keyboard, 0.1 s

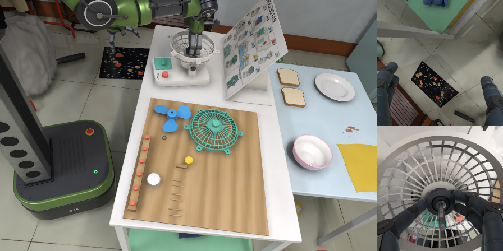R 90 648 891, 0 100 -3, 14 -3 -99, 41, tips 0 -29 145, 12 28 146, -12 29 146. L -227 858 1182, 32 92 22, -76 39 -52, 126, tips 0 75 145, 12 -74 147, -12 -74 147. Base. Camera 1578, 9 79 61, 99 -11 0

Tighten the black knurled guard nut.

R> e12 x15
